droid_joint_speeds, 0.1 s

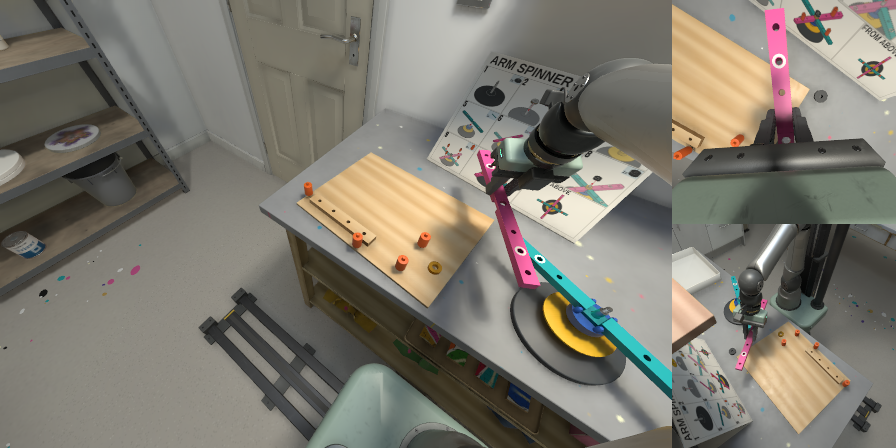R joints -88 5 -73 104 11 57 -18, 484 162 143, 27 16 -95, 48 -87 -1, 23. Torso joints 307. Base. Camera -8 196 492, 49 38 -78, 61 -79 0

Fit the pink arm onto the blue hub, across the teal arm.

[0.83, -0.80, 1.18, 0.29, -1.29, 0.17, 1.65, 0.88, -0.009, 0.000, 0.000, 0.00]
